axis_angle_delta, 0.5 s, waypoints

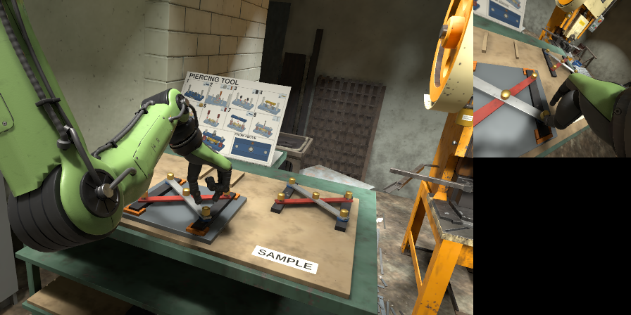R 425 -347 88, 0 -1 -100, 74 -67 0, 12, tips 15 27 124, 15 66 125, 7 43 74, -10 40 66. Base. Camera -205 -603 427, 90 28 -34, 34 -94 10

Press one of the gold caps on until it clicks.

position: 0.0 0.1 -0.5; rotation: 0.02 0.00 1.00 0.5; gripper: 0.2; thumb: 0.0 0.6 0.0; index: 0.1 -0.8 0.0; middle: -0.1 0.0 -0.1; ring: 0.0 0.0 0.0
base: 0.0 0.0 0.0
